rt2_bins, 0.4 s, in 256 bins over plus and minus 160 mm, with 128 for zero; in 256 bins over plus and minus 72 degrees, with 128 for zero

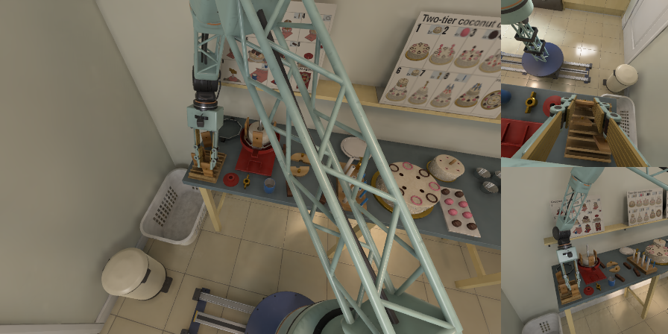R 553 539 117, -41 0 -91, 1 100 0, 42. Base. Camera 52 227 844, 58 13 -81, 22 -97 0

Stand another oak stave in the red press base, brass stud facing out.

0 130 123 182 129 128 129 212 128 128 128
